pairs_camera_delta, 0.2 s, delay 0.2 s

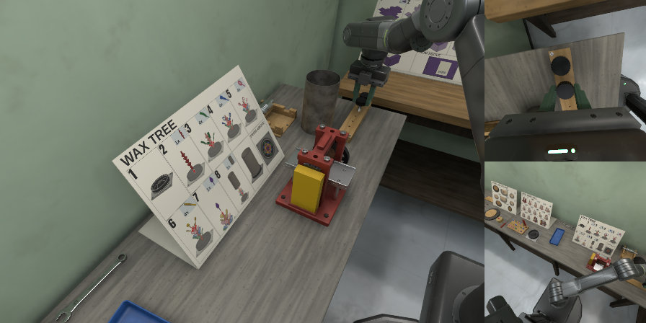R 399 -205 994, 5 72 69, 79 39 -47, 34. Camera 626, -5 -72 -69

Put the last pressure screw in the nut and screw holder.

position x=+1 y=+5 z=+4 rotation rx=+0.1 ry=+0.0 rz=+0.0 grip=-10
